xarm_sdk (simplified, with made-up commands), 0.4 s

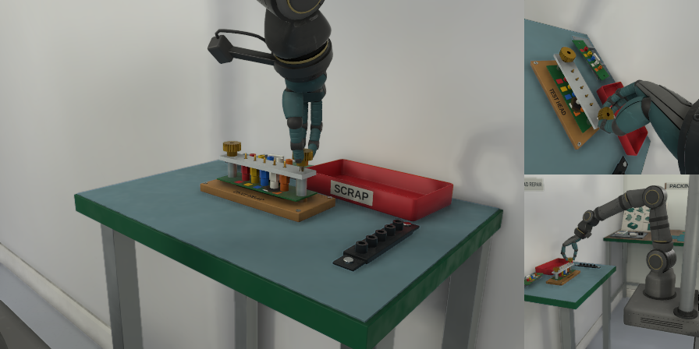R 491 18 79, 0 0 -100, 94 34 0, 19, tips 12 23 104, 21 54 105, 5 55 105. Base. Camera 39 -319 206, 72 64 -27, 67 -74 0
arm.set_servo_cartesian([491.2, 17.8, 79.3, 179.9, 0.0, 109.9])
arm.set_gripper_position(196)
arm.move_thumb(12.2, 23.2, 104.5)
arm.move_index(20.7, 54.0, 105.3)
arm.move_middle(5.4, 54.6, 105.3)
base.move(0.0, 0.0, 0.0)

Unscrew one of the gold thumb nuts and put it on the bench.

arm.set_servo_cartesian([489.8, 18.3, 89.7, 179.9, -0.1, 109.4])
arm.set_gripper_position(41)
arm.move_thumb(12.8, 35.5, 101.3)
arm.move_index(19.2, 46.8, 103.3)
arm.move_middle(4.9, 48.3, 102.7)
base.move(0.1, -0.2, 0.0)
